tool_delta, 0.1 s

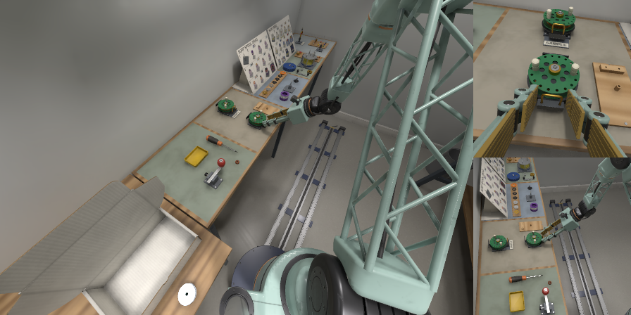R 191 663 742, -63 67 40, 55 1 84, 52. Base. Camera 725, 0 82 58, 100 0 0

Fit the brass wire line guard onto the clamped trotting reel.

R500500499500500500500 B500500500
